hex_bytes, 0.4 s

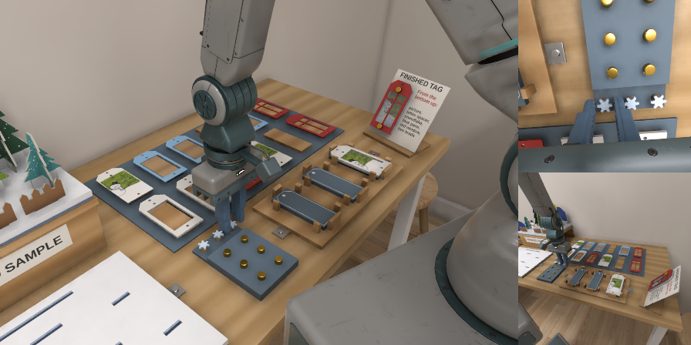R -43 470 528, 1 100 0, -65 1 -76, 22. Base. Camera 496, 0 58 82, 100 -1 0

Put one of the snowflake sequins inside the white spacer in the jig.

8067F7806800800800DD3800800800
